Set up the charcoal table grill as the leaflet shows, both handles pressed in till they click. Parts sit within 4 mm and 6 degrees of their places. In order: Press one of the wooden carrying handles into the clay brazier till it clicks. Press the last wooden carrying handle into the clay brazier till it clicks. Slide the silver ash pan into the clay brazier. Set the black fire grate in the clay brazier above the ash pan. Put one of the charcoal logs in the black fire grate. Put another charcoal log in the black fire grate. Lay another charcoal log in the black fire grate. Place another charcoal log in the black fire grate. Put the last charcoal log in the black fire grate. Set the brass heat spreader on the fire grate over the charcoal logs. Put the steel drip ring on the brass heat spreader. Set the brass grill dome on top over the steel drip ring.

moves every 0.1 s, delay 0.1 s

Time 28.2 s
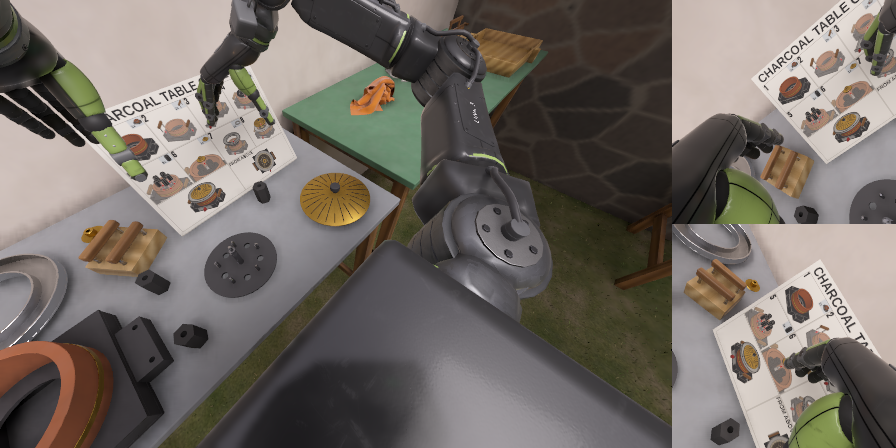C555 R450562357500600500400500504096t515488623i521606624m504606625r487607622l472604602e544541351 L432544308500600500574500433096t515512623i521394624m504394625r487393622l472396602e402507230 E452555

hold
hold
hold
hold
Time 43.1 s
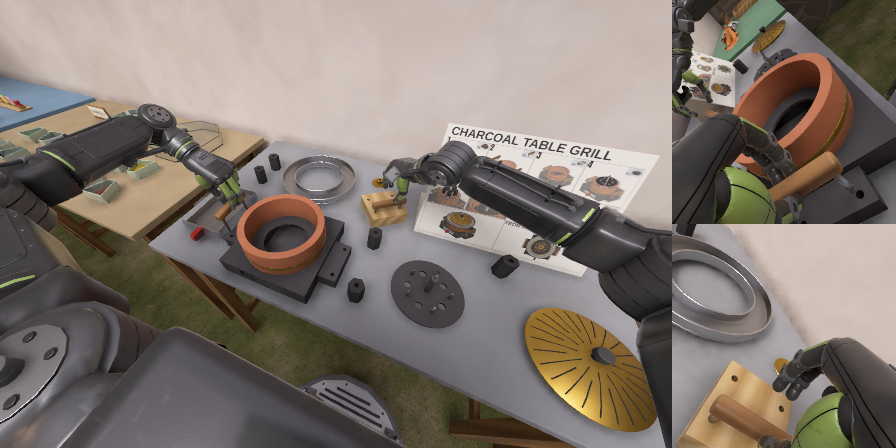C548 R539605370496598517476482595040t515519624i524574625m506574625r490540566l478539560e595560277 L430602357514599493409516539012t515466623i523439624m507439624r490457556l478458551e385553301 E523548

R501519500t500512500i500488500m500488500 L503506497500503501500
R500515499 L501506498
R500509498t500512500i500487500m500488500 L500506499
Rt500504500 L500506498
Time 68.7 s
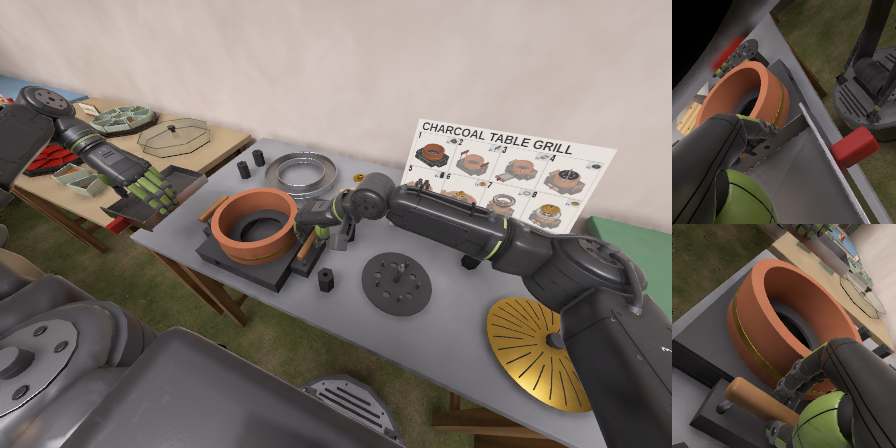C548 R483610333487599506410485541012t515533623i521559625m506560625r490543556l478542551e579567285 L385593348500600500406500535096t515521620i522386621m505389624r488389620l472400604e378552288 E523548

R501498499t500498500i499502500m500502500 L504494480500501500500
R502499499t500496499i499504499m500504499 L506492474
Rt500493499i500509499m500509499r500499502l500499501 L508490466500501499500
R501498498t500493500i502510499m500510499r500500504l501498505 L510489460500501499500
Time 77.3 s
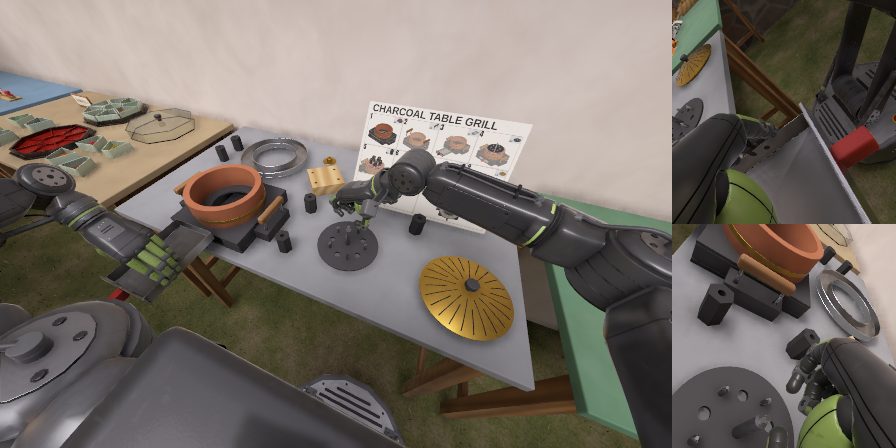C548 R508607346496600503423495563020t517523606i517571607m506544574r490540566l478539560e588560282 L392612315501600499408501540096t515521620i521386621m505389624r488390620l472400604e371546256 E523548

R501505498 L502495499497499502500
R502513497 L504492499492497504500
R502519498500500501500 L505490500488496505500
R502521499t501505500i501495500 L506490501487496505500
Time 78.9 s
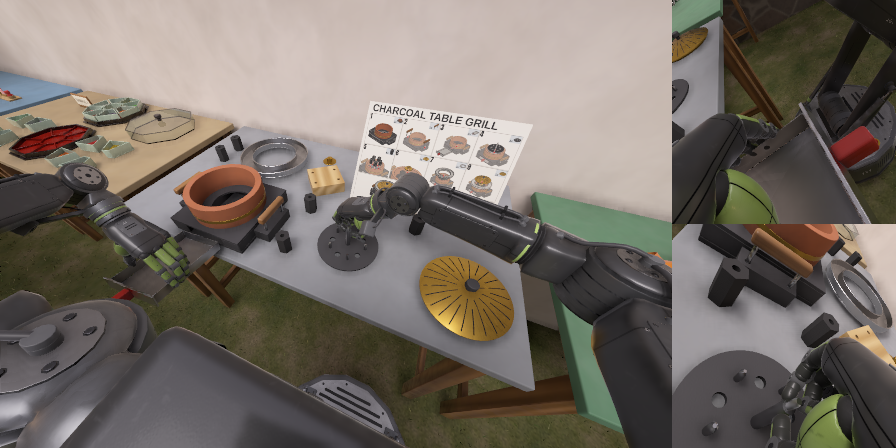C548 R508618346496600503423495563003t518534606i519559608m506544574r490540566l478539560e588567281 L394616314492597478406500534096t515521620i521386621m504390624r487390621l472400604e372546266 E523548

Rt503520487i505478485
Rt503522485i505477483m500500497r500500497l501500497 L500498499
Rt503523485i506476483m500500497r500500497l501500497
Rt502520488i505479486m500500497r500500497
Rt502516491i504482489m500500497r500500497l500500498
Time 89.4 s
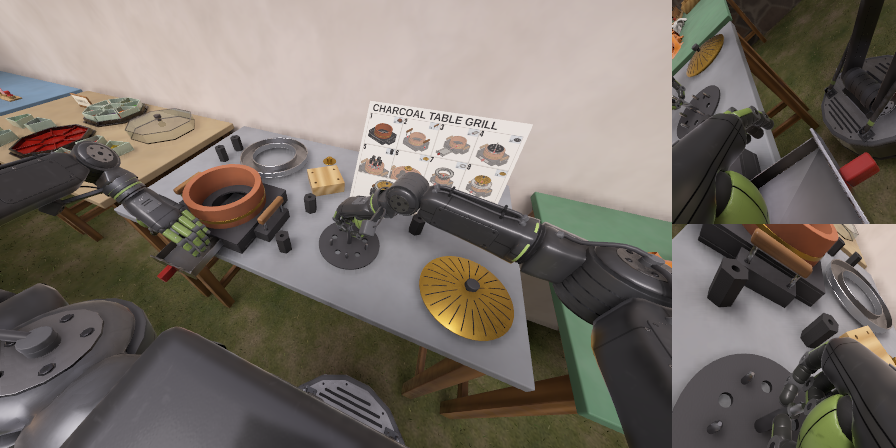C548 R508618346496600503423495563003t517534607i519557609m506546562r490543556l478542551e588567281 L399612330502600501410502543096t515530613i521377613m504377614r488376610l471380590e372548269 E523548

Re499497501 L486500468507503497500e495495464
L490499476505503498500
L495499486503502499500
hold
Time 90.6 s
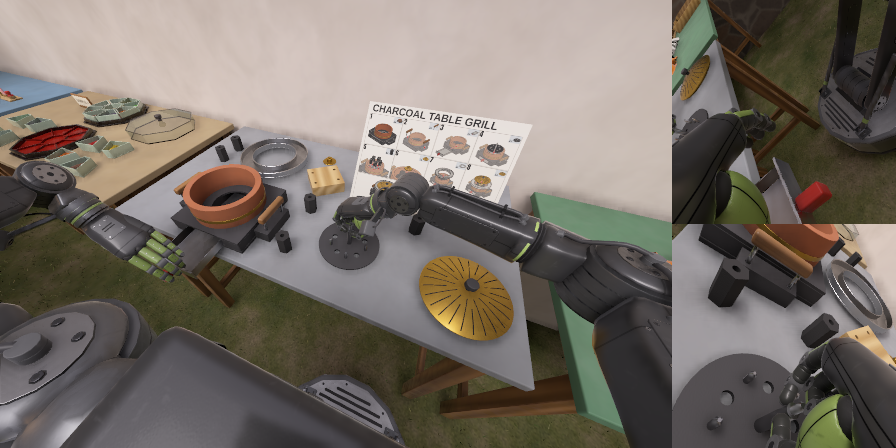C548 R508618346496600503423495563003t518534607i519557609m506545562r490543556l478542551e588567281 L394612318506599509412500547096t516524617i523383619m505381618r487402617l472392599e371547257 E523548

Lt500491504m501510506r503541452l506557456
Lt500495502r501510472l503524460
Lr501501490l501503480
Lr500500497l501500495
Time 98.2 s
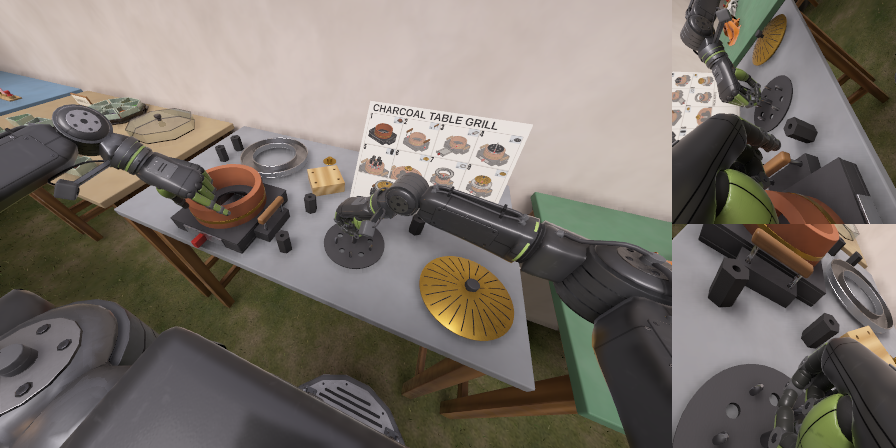C548 R508618346496600503423495563000t518540605i519550606m506545564r490543557l478541552e588567281 L423592343511597523404505526070t515512623i515398625m506457575r490460566l478461559e373551271 E523548

Rt500497500i500504501m500500499r500500499l500500499 L504496498499498500500t500482502i500512501
Rt499491501i498512501m500499505r500498504l501498502 L510492499498496500500i500511500
Rt499484501i498519501m500499509r501496506l501498507 L521494499497492500500t500486500
Rt499484501i497518501m500499510r500499506l500498505 L533500499495488501500t500491499i500507499
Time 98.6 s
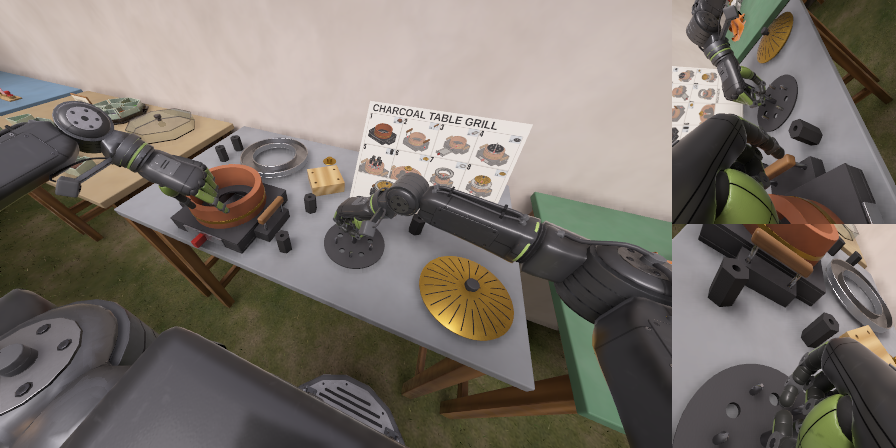C548 R508618346496600503423495563002t517534606i519558608m507544565r490541558l479540552e588567281 L426591343510597521402506521048t515496625i515410626m506457575r490460566l478461559e373550272 E523548

Rm500500508r500500503l500499503 L540505499493486501500t500499500i500501500
Rt500496500i499504499m500500505r500500502l500500502 L542508499493486500500t501485500i501516500m500500498r500500499l500500499
R500495499m500500502r500500502 L542512499493486500500t500495500i500505500m500500499r500500501l501500500
R500489499t500501500r500500502 L541515498493485499500i500504500r500500501
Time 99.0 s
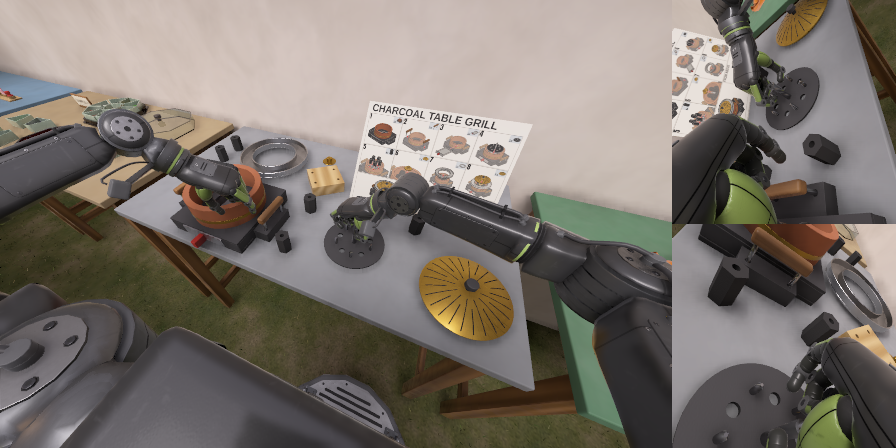C548 R508618346496600503423495563022t517521606i517572608m507544575r490540563l478539558e588566281 L445595343505599512400505497031t515485625i516422626m506457573r490460566l478461559e374550279 E523548

R501484499500496500500i500499500r500500502l500500502 L538518498494485499500t500489498i500511498r500500499l501500500
R502480500500491500500m500500499r500500502 L536520498494485499500t500501500i499500500m500500501r500500499
R503479501500487500500t500501500 L528519499495488498500r499500500
R505479503500486500500 L518517499496491498500r500500501l500500501
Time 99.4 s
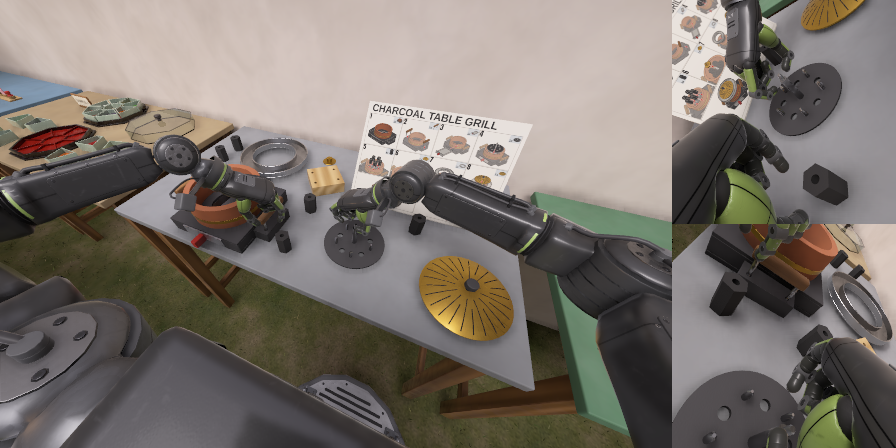C548 R508610346495600502416495554021t517522606i517572608m507544574r490540566l478539560e587564282 L460604342505600503403506476029t515483624i515423625m506457574r490460565l479461559e377552287 E523548

R505484503500488500500 L508510499498494499500i500497500
R504492501500491500500 L503503498
R503497500500495500500 L500500498500500500500
L500499498
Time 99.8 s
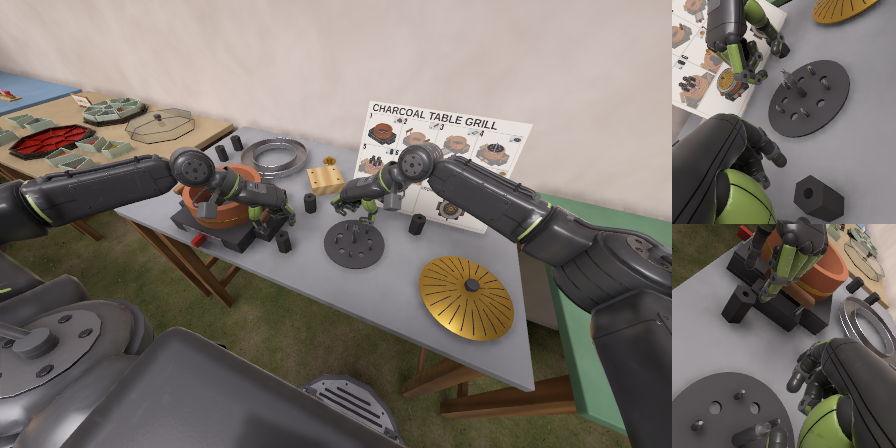C548 R510606347495600501409495541020t517522606i517571608m507544574r490540566l478539560e585563283 L462607342506600502405506471033t515486624i515420625m506457574r490460566l479461560e378553288 E523548

hold
hold
R501500499
R505506499501500500500 L501504499500501500500
R508512498 L502510498500502501500
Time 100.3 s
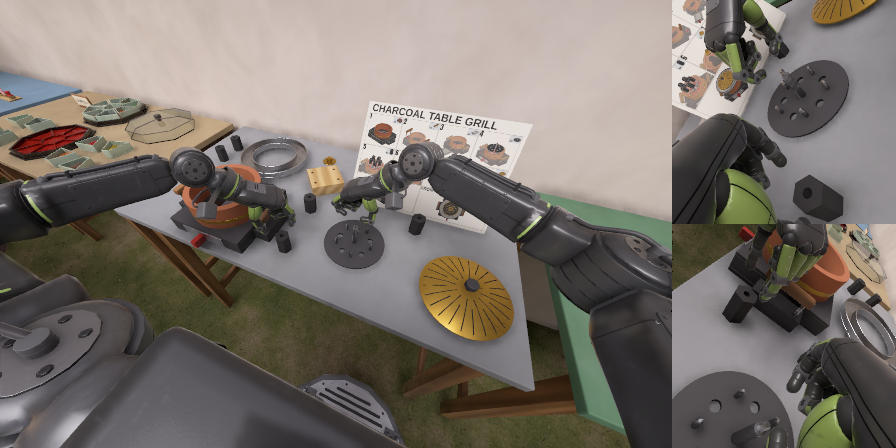C548 R510607348495600501409495541020t517523606i517571608m507544574r490540566l478539560e586564282 L462607342506600502405506471033t515486624i515420625m506457574r490460566l479461560e378553289 E523548

R506519498 L503515498500502501500
R502523499t501504500i501495500e499510498 L503516499t500493500i500506500
R500521499 L501515499501501500500t500495500i500504500
R500514499i500495500 L500511499t501480497i502519497m500500498r500500498l500500498
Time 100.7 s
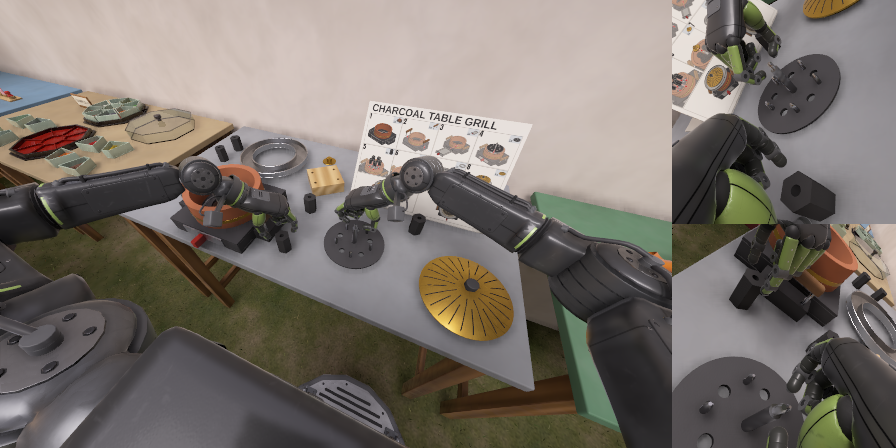C548 R512616347495600502409495541017t517524606i517569608m507544574r490540566l478539560e586569281 L463615342505600501404505473029t515483624i515422626m506457574r490460566l479461560e379554290 E523548

R500506498t500502500i500495500 L500505499t500496500i500506500m499500500r500500499l500500499
Rt500502500i501495500 Lt500498500i500504500
R501499499t500502500i501495500 L501499498t501492498i501510498m500499500
R501499499t500503500i501495500 Lt503473492i504527491m501500497r500499498l500499498
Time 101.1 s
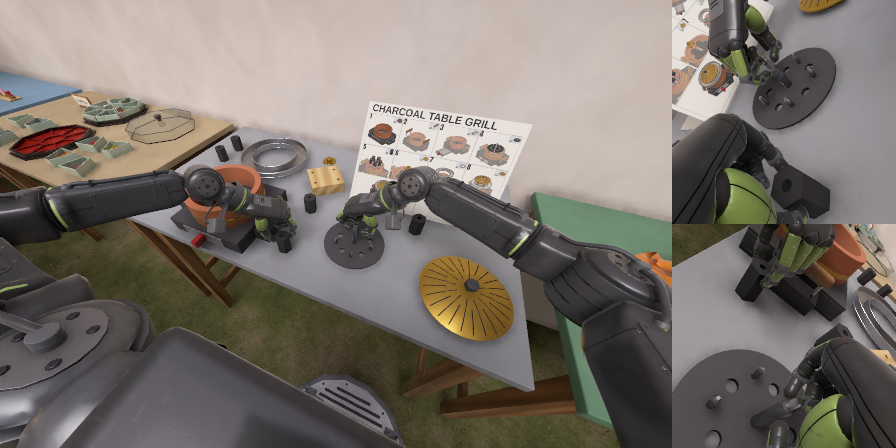C548 R512619347495600502409495541011t518528606i518563608m507544574r490540566l478539560e586570281 L463617342505600502404506474019t515477624i515429625m506457574r490460565l479461559e379554291 E523548

Rt500504500i500495500 Lt504461483i506538482r500500497l501500497
Rt500504500i500495500 Lt503465486i505535485m500500497l501499497
Rt500504500i499500500 Lt503467487i504533486m500500497r500500497l501499498
Rt500504500i500501500 Lt503471489i504530488m500500497r500500497l500500498
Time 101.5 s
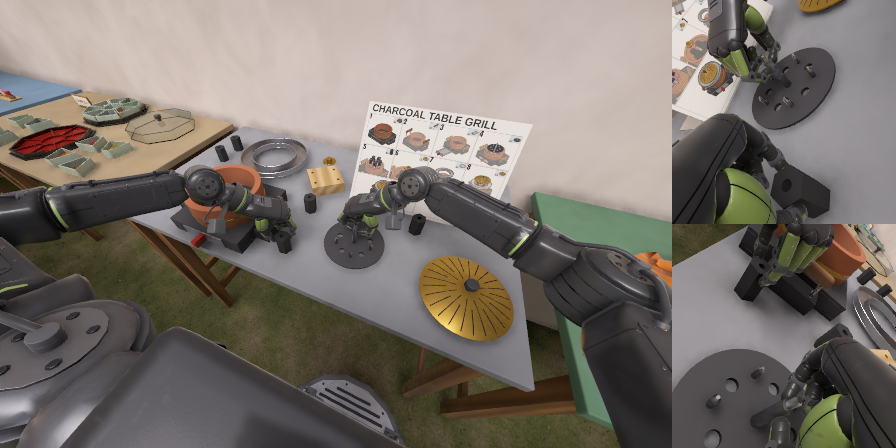C548 R512619347495600502409495541005t517532607i518559608m507544574r490540566l478539560e586570281 L463617342505600502404506474015t515474624i516432625m506456570r490460563l479460556e379554291 E523548

Rt500503498i501495497 Lt503475492i503526491m500500497l500500498
Rt501511493i503485492m500500498r500500498l501500498 Lt503480494i502520494m500500497r500500497l500500498
Rt503519488i505478486m500500497r500500497 Lt502485496i503515496m500500497l500499498
Rt503520488i505479485m500500497l501500497 Lt501490498i501512498m500500497r500499497l500499498
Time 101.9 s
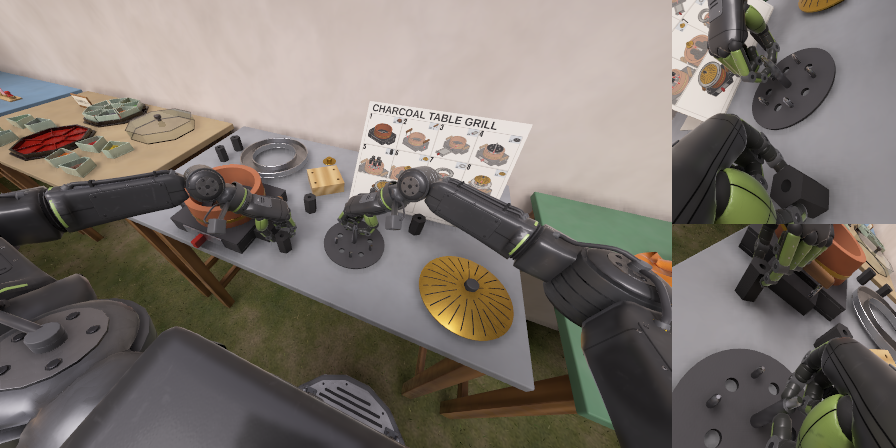C548 R512619347495600502409495541002t517534606i519558608m507544573r490540565l479539559e586570281 L463617342505600502404506474015t515474624i515431625m507456567r490460559l479460553e379554291 E523548

Rm500500497r500500497 Lt501492498i501509498m500500497l500499498
Rt502517490i504482488m500500497r500500497l501500497 Lm500499498
R501498499t502512493i503486491m500500497r500500497 L501498499t501492498r499499499l500499499
R501493499t501509495i502489493m500500497r500500497l500500498 L500491499t501489498i502511498m500499499
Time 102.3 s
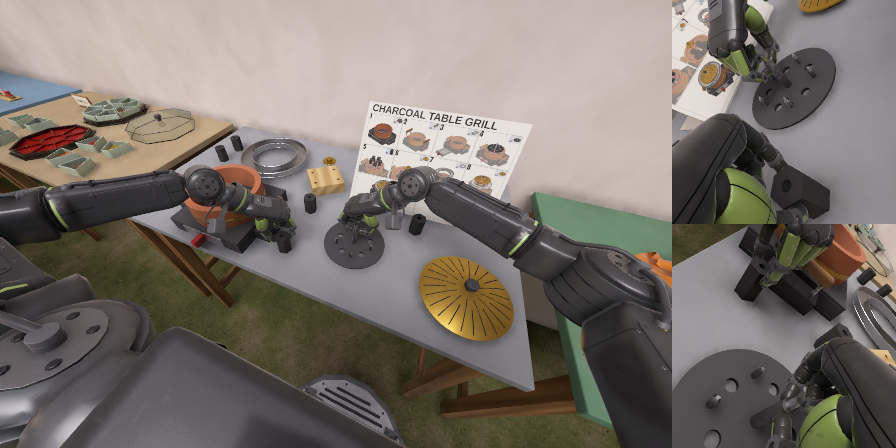C548 R512619347495600502409495541002t517534606i518558608m507544569r490540561l479539556e586570281 L463617342505600502404505474017t515475624i515431625m507456563r490459557l478459551e379554291 E523548

R501486498501501500500t502510494i503487492m500500497r500500497l500500498 L500481499t501484496i502516496r499498499
R499475497501505500500t501513492i503486491m500500497l500500498 L501466497t501481495i502518495
R498468495500509500500t502516490i504484489m500500497r500501498l500501498 L501454496t501482495
R496467490499513500500t502517490i503486491l500501498 L500447496t501484496i503516496
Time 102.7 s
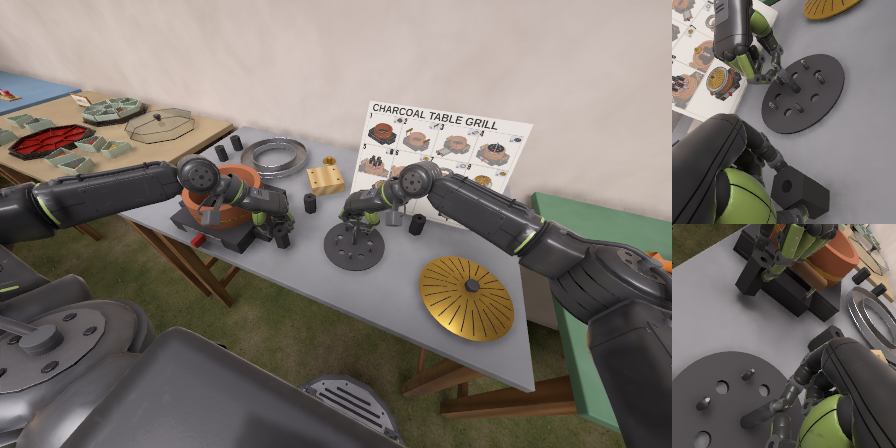C549 R512612347496600503411495546000t518539603i520550604m507544565r491540558l479539553e588565280 L463606341505600502404506474017t515475624i515432625m507455563r490457556l478458551e378552288 E523548

R494469487499516500500t502518490i503484490m500501498r499501499e509474498 L500446497t501485496i503515496
R492471486499517500500t499500503i499501503m499500510r499500509l500499507 L501448498t501486497i502514497
R492473484499517500500t500502502 L501453498t501487497i501513497
R491474482499517500500t500503502r500500507 L501464497t501486497
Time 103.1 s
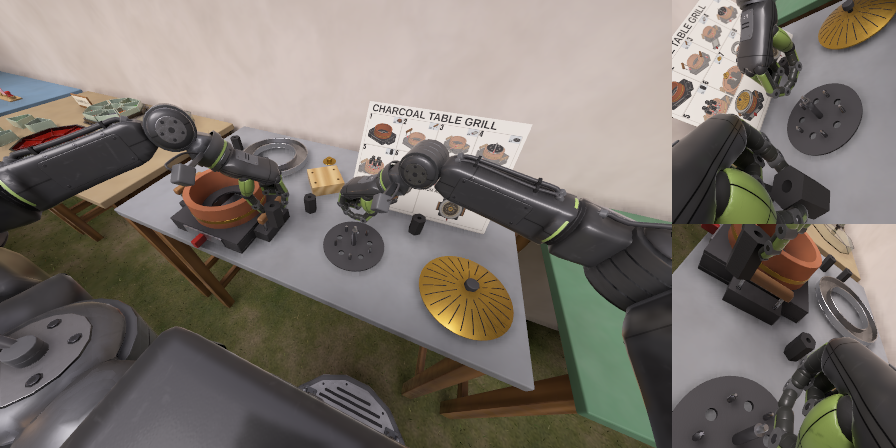C548 R509599342496600503425495566000t517539606i519550607m506543568r490540562l479539555e591553280 L463583341505600502404506473017t515475624i515431625m507455563r490457556l478458551e379551291 E523548

R492479485500514500500t502509495i502491495m500500502r500500501l500500501 L501479498t501488497i502512497
R496490492t503518487i504482487m500500497r500500497l501500498 L501492498t501490498i502510497
Lt500491498
Rt502512492i503488492m500500497r500500497l501501497 Li501509498
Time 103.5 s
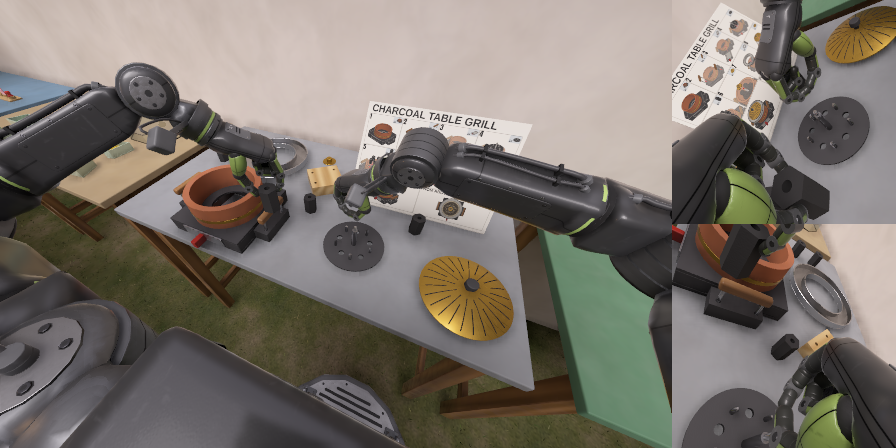C548 R506592338497600504436495577000t518541606i519551607m506543571r490540564l479539558e591549280 L463576341505600502404506473017t515475624i515431625m507455563r490457556l478458551e380551292 E523548

Rt501507495i502493495m500500497r500500497 Lt501486497i502513497
Rt500502497i501497498m500500497l501500498 Lt501482495i502517495 B500503500
Rt500499499i501500500m500500497r500500497l500500498 L500498498 B502509500
Rm500500497l500500498 B503517500
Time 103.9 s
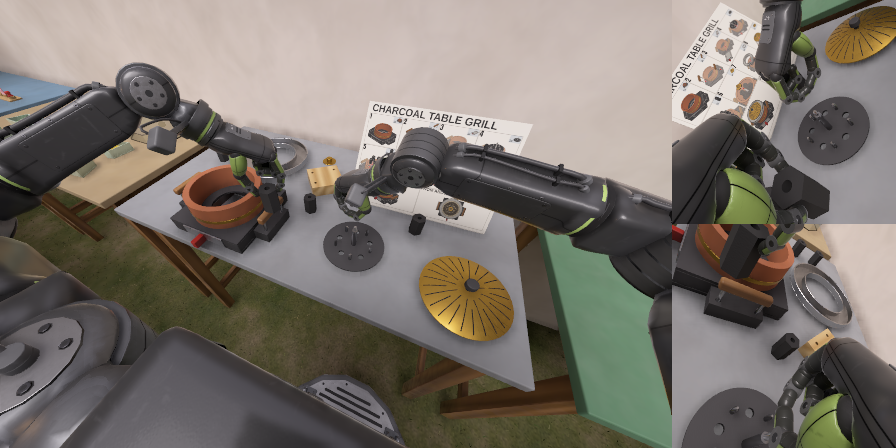C548 R506592338496600503436495577000t517540606i519550607m506543568r490540561l479540555e589549281 L463576341505600502404505473017t515475624i516432625m507455563r490457556l478458551e378551293 E523548

Rm500501498r500501498l500501499 Lt502483496i502516496 B504525500
Ri500500499m500501500 B505533500
Rm500500501r500501500l500500501 B506539500
Rm500500502r500501501 Lt501485496i502515496 B507544500
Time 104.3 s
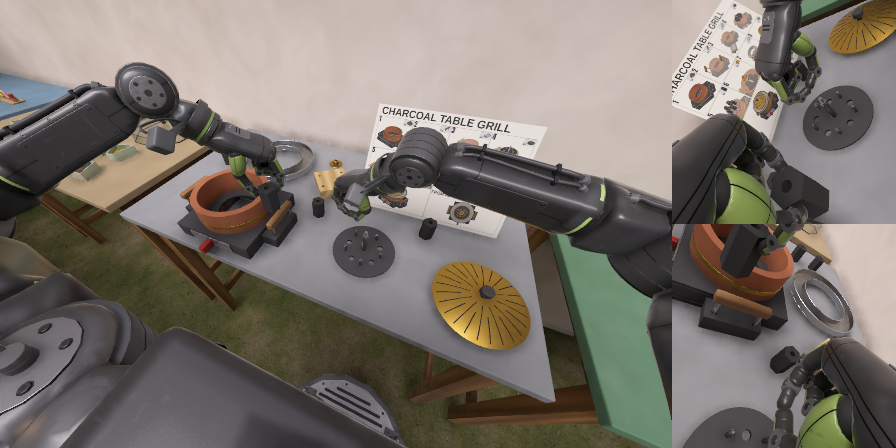C548 R506592338496600503436495576000t517539606i520552607m506544566r490541559l479541553e588549282 L463576341505600502404505473017t515475624i515431625m507455563r490457556l478458551e377551294 E523548

Rt501508495i501492495m500500502 Lt501487497i502514497 B508549500
Rt503517489i503485489m500500501 Lt501488497i502513497 B509552500
Rt504522484i505481484m500500498r500501498l500501498 Lt501489497i502512497 B509555500
Rt503517488i504485489m500500497l501501498 Lt501490498 B509556500
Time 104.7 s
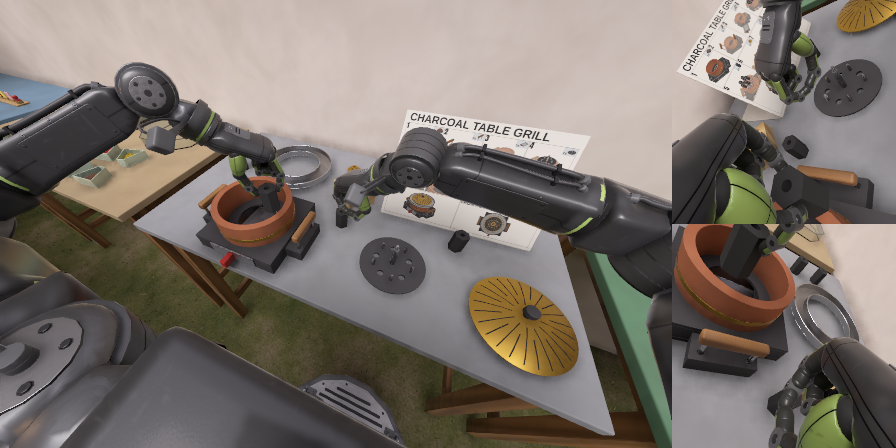C548 R506592338497600503436495576000t518540605i520551606m506544568r490542560l478540554e588549282 L463576341505600502404506473017t515475624i515431625m507455563r490457556l478458551e377551294 E523548

R501498498t502513491i503489492r500501497 Li501511498 B509558500
Rt501508495i502493496m500500497r500501497l500501498 Lt501487497i501512497 B509557500
Rt500503497i501497498m500500497 Lt501486497i501513497 B509556500
Rt500498500i500501501r499501498l500501498 Lt501488497i501512497 B509553500
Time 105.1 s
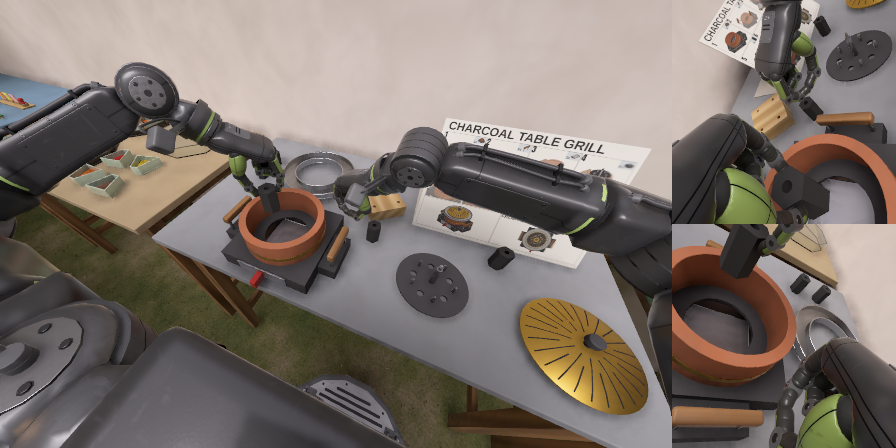C548 R506592338497600503436495576000t517540605i519551606m506544564r490543557l478542552e588549282 L463576341505600502404506473017t515475624i515431625m507455563r490457556l478458551e378551294 E523548

Ri500502501m500501499r499500500l500500499 Lt501489498i501511498 B509550500
Rm500500502r500499502l501499502 Lt501490498i502510498 B508545500
Rt501502499i501499499m500500504r500498503l501499503 Li502509498 B506540500
Rt502512492i503489492m500499504r500499503l501499503 Lt501492498i502508498 B505534500
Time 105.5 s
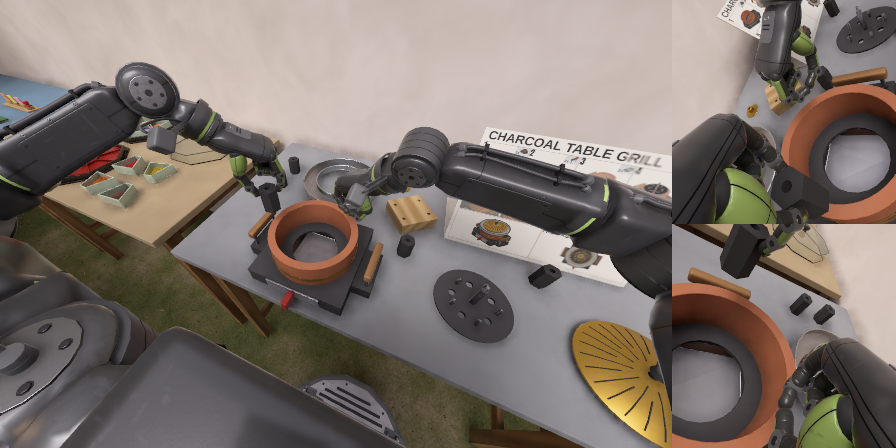C548 R507592338497600503436496576000t517538605i519552607m506545563r490543556l478542551e592549280 L463576341505600502404506473017t515476624i515431625m507455563r490457556l478458551e381551292 E523548

Rt504521486i505481485m500500502r500500501 Lt501493499i501507499 B504527500
Rt504521484i505481484m500501498r500501498l500500499 Lm500500501 B503520500
Rt503517488i504486489m500500497l500501498 Lt501490498i501510498 B502512500
Rt502513492i503489493m500500497 Lt501491498i501509498 B501505500
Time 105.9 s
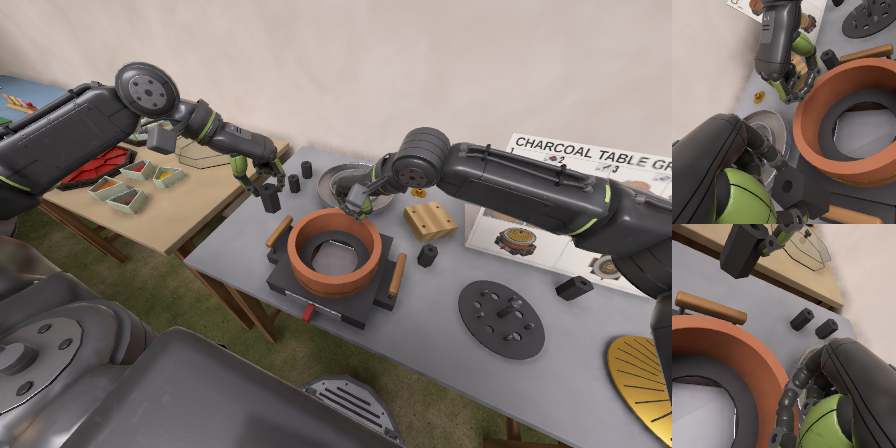C548 R507592338497600503436496576000t518540604i520550606m506544565r490542558l478541553e592549280 L464576340505600502404506473018t515476624i516431626m507455563r490457556l478458551e381551292 E523548

Rt501508495i502493496m500500497r500501498l500501498 Lt500493499i500507498
Rt500503498i501497499r500501498l500501498 Lt500495499i500505499m500500501r500500501l501501501
Rt500498500i501502501m500501497r500501498 Lt500496499i500504499m500501502r500501502l501501502
Rm500501501r499500500l501500500 Lm500501503r500501503l501501503
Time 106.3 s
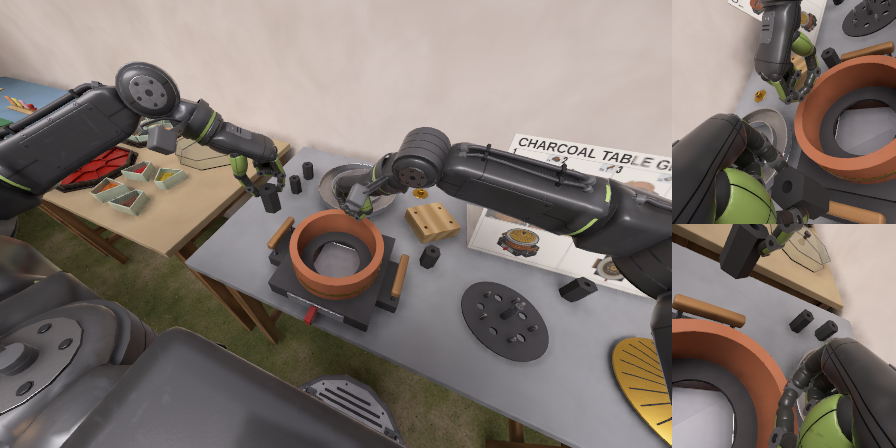C548 R507592338496600503436495576000t517540605i520550606m506544561r490543555l478542550e591549280 L463575341505600502404505473018t515476624i515431626m507455564r490457557l478459551e380551292 E523548

Ri500502501m500500503r500499502l501499502
Rt501504498i501497498m500499506r500498504l501498504 Lt501492499i501507499
Rt502514492i502488491 Lt501489498i501510498m500499499r500500499l500500499
Rt504521485i504481484m500500502r500500501l500500501 Lm500499498r500499498
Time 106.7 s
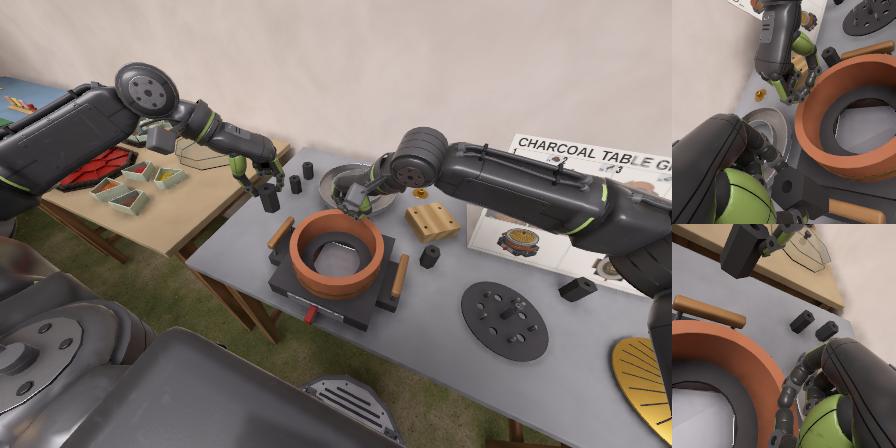C548 R506592338497600503436496576000t518540604i521551606m506544565r490542558l479541553e591549280 L463576341505600502404506473017t515476624i515431626m507456566r490458559l479459554e380551292 E523548

Rt503519486i503483486m500501498r500501498l500501498 Lt500491498r500499497l500499498
R501499498t503516488i504485488m500500498l500500498 Lt500493498i501508498m500500498
R507500495500501500500t502507495i502494494m500499500r500499500l501499500 Lt500495499i501506499m500500499r500500499
R516501491500503500500t500492501i499511501m500500502r500500504l501499504 Li501505499m500500501r500500501l501501501
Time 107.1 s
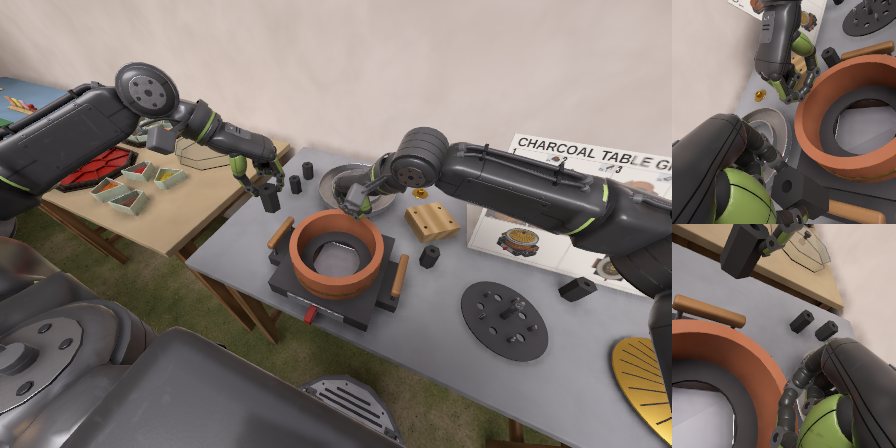C548 R507592338497600503436495577000t517541604i519551606m507545564r490542557l478541552e592549280 L463576341505600502404506473018t515476624i515431625m507455564r490457557l478458552e380551292 E523548

R528503485500505500500t499481501i498523502m500500506r500499505l500499507 Lt501493499i501506499r500501502
R537504480500506500500t499479504i498523503m500500505l500499506 Lt501492498i501507498r500500501
R543504478500507500500t500484504m500500506r500497504 Lt501491498i501508498m500500499r500500499
R546504476500508500500t500494501i499504500m500500505r500498503e535500467 Ll500499499
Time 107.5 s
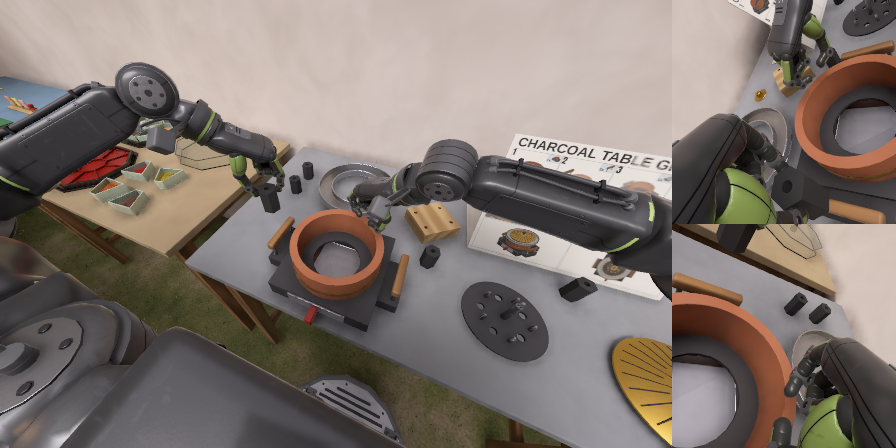C548 R520594331497600504442495581020t516523606i518573608m507544570r490541562l478539558e605550270 L463576341505600502404506473018t515476624i515431625m507455565r490458558l479459553e380551292 E523548

R547504476500508500500r500499503l501500501 Lt500489498i501511498
R546503476500508500500t500501499i500498500 Lt501485497i502515497
R546503476500508500500i500498500r500501501 Li502515496m500500499r500499499l500500499
R547504476500508500500t500501500 Lt501486497i502514496
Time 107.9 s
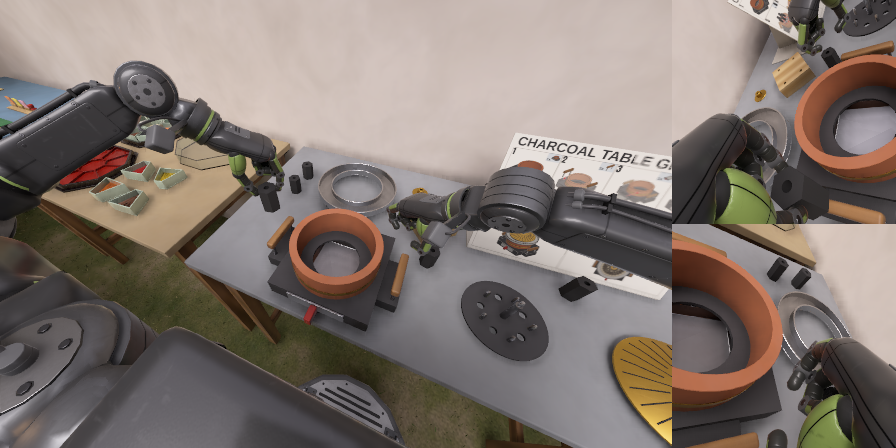C548 R540595321497600505453494588023t517520606i517573608m507544574r490540565l479539560e619551252 L463575341505600502404506473017t515475624i515431626m507455564r490458557l478458552e380551292 E523548

R547504476499508500500t500501500i500499500 Lt501490498i501510498
R547504476499508500500e519499451 Lt501492499i501507499
R546504476500507499500t500501500i500499500 Lt501494499i501505499m500500501l501500501
R546505476500508499500t500501500i500499500 Lt500495499i500505499m500500502r500501502l501500502
